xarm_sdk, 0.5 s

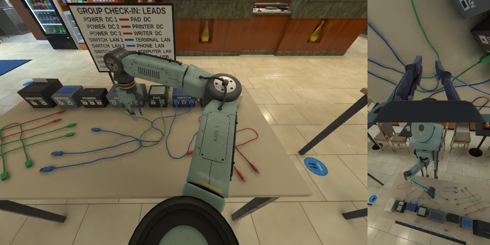R 705 221 872, 1 0 -100, 73 -68 1, 31. Base. Head 0 46. Camera 237 0 1294, 70 0 -72, 0 -100 0
arm.set_servo_cartesian([704.6, 220.9, 872.0, 179.6, -0.1, 46.8])
arm.set_gripper_position(219)
base.move(0.0, 0.0, 0.0)
head.move(-0.1, 45.9)

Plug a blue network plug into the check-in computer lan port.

arm.set_servo_cartesian([672.4, 356.4, 869.4, 180.0, -0.3, 70.1])
base.move(0.2, 0.0, 0.0)
head.move(0.0, 45.9)
